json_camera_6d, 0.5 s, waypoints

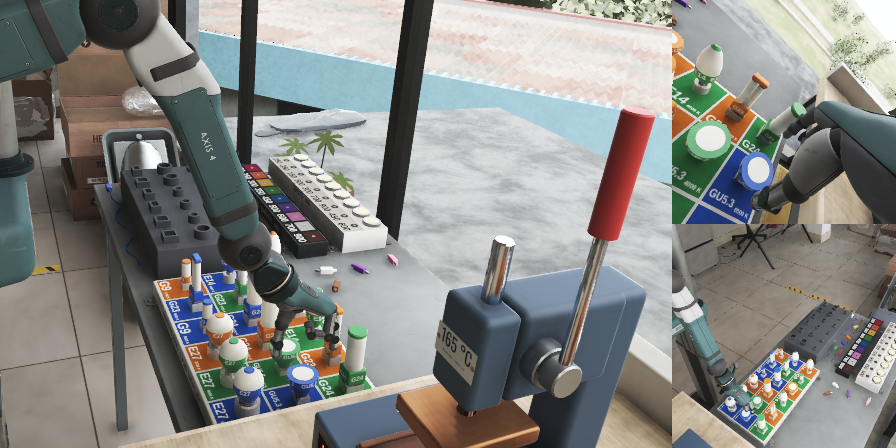R -47 200 1099, -9 90 42, 93 -7 35, 57, tips 15 -3 124, 17 94 126, 6 44 68. Base. Camera 787, 10 -90 -42
{"arm": {"position": [-0.047, 0.200, 1.099], "rotation": [-0.346, -0.429, 0.834, 0.934, -0.069, 0.352], "gripper": 0.057, "thumb": [0.015, -0.003, 0.124], "index": [0.017, 0.094, 0.126], "middle": [0.006, 0.044, 0.068]}, "base": [0.000, 0.000, 0.000]}

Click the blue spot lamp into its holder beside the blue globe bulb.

{"arm": {"position": [-0.081, 0.124, 1.044], "rotation": [-0.347, -0.430, 0.834, 0.933, -0.066, 0.354], "gripper": 0.054, "thumb": [0.015, -0.001, 0.124], "index": [0.016, 0.094, 0.125], "middle": [0.006, 0.043, 0.074]}, "base": [0.000, 0.000, -0.001]}
